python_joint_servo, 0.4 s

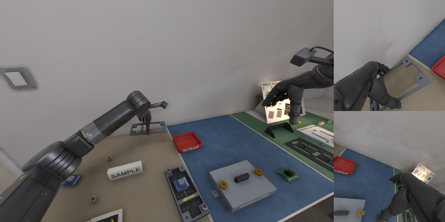R joints 115 57 -66 93 -101 97 -147, 535 -325 310, 0 0 -100, 100 0 0, 96, tips 15 -12 123, 21 106 124, 4 106 125, -13 107 122, -28 104 102. L joints 88 27 -61 80 44 -91 54, 663 166 121, 0 0 -100, -98 -21 0, 90, tips 15 5 125, 21 -100 126, 4 -99 125, -13 -99 121, -28 -96 106. Torso joints 189. Base. Camera 169 10 498, 87 9 -48, 10 -100 -1
right.servo_j([2.004, 0.998, -1.145, 1.627, -1.761, 1.693, -2.565])
right.gripper.move(0.096)
right.move_thumb(0.015, -0.012, 0.123)
right.move_index(0.021, 0.106, 0.124)
right.move_middle(0.004, 0.106, 0.125)
right.move_ring(-0.013, 0.107, 0.122)
right.move_little(-0.028, 0.104, 0.102)
left.servo_j([1.534, 0.470, -1.067, 1.398, 0.769, -1.580, 0.943])
left.gripper.move(0.090)
left.move_thumb(0.015, 0.005, 0.125)
left.move_index(0.021, -0.100, 0.126)
left.move_middle(0.004, -0.099, 0.125)
left.move_ring(-0.013, -0.099, 0.121)
left.move_little(-0.028, -0.096, 0.106)
torso.move(0.189)
base.move(0.000, 0.000, 0.000)

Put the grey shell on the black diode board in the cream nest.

right.servo_j([2.004, 1.002, -1.143, 1.629, -1.759, 1.692, -2.567])
left.servo_j([1.536, 0.469, -1.068, 1.400, 0.768, -1.583, 0.945])
left.gripper.move(0.075)
left.move_thumb(0.014, -0.015, 0.127)
left.move_index(0.021, -0.092, 0.128)
left.move_middle(0.005, -0.091, 0.125)
left.move_ring(-0.012, -0.094, 0.122)
base.move(-0.021, -0.064, 0.150)
